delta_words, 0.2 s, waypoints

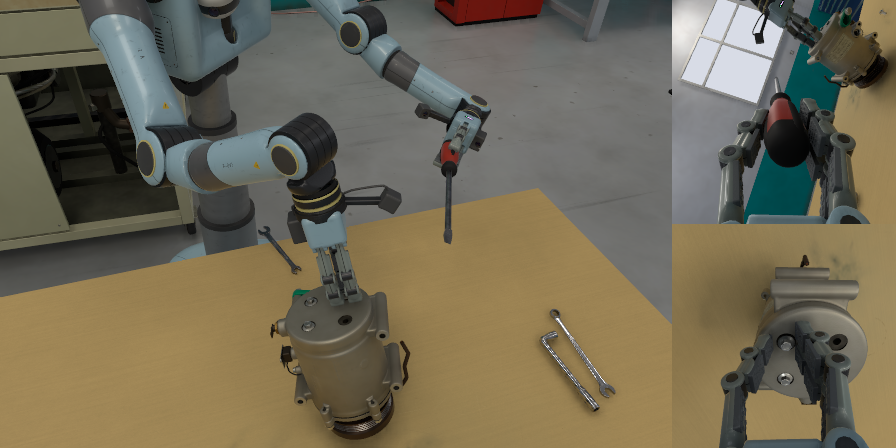R 20 593 539, 25 96 -16, 2 -17 -98, 23. L 217 571 853, -36 -14 -92, -27 96 -4, 30. Camera 824, 1 65 76, 100 -1 0

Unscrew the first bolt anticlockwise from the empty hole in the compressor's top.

R right 0 tipaway 0 L right 0 tipaway 0 close 29
